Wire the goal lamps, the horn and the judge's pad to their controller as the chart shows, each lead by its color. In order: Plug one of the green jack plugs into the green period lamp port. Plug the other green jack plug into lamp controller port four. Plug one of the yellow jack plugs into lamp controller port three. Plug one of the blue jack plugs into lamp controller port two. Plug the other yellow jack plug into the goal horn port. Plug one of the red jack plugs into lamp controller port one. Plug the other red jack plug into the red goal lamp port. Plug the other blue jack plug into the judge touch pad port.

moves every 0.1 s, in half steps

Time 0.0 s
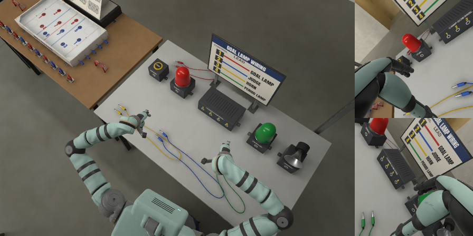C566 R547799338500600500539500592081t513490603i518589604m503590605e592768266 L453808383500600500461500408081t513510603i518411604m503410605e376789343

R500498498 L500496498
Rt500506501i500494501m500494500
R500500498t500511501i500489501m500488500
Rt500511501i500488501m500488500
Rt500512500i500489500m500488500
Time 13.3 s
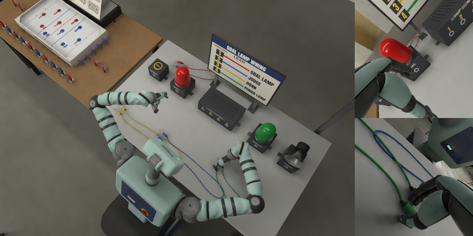C566 R557880345497600504410499457026t512520605i517559606m503557606e584827285 L471839428500600500436500424081t513510603i518411604m503410605e385818418

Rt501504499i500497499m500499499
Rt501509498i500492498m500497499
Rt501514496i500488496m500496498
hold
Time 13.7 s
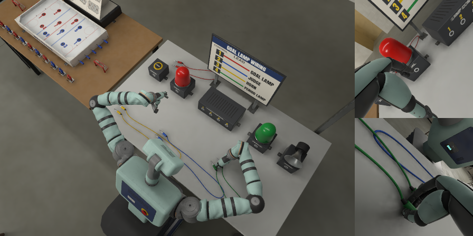C566 R557881345497600504410499457010t513530603i518552604m503552605e584827285 L471839428500600500436500424081t513510603i518411604m503410605e385818418

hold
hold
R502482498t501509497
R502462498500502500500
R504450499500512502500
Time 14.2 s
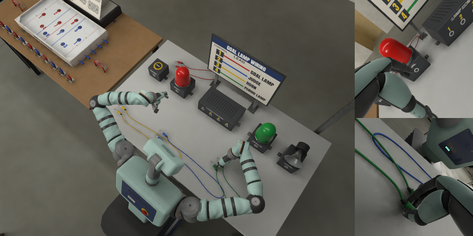C566 R558877345497600504409499458010t513529603i518551605m503552605e584826284 L471839429500600500436500424081t513510603i518411604m503410605e385818418

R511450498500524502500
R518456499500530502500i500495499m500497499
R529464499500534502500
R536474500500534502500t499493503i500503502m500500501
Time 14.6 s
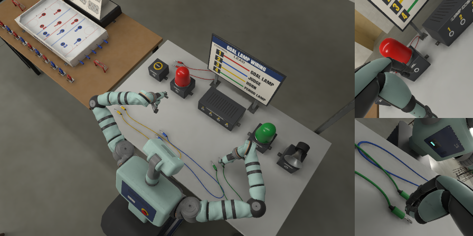C566 R562868345496600505402497478000t514537601i518546603m503548603e584823279 L471839428500600500436500424081t513510603i518411604m503410605e384818418

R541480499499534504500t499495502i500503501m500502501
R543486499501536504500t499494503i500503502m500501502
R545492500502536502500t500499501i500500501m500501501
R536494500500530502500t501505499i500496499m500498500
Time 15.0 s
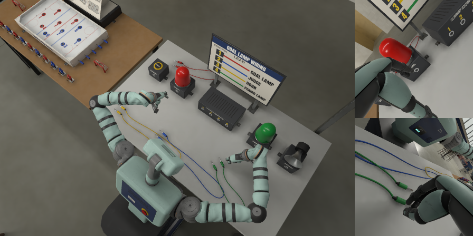C566 R572865346495600506400494505006t513531604i518549605m503550605e584823273 L471839428500600500436500424081t513510603i518411604m503410605e384818418

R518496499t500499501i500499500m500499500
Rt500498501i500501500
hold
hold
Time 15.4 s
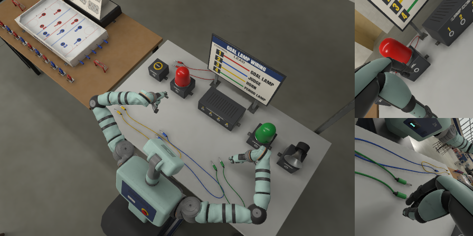C566 R574865346495600506401494512005t513530605i518548605m503549605e584823273 L471839428500600500436500424081t513510603i518411604m503410605e385818418

R492498499500496500500t500494500i500506500m500506500
R482502499500488498500t500489500i500511500m500511500
R472506497500478498500
R464508498498472498500
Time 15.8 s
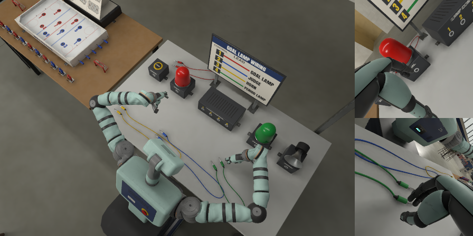C566 R570866345495600505400495500025t513521605i518558605m503558605e584824274 L471839428500600500436500424081t513510603i518411604m503410605e385818418

R462510499499470496500
R462512499501470496500i500501500
R462514497500470498500t500499500
R466520496500470498500
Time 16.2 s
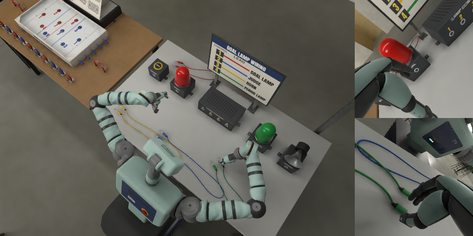C566 R562870346497600504403498477028t513519605i518559605m503560605e584824279 L471839428500600500436500424081t513510603i518411604m503410605e385818418

R474526498500470498500
R484530499500474498500
R490532498500484498500
R496530497500494498500
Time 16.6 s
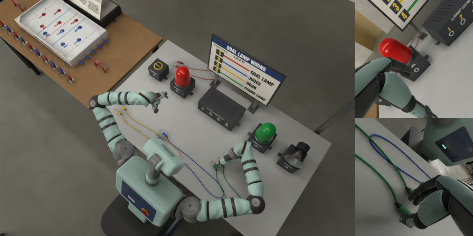C566 R559877346497600504408499462028t513519605i518559605m503560605e584826284 L471839428500600500436500424081t513510603i518411604m503410605e385818418

R498526498
R500518498500500500500
R500510498
hold
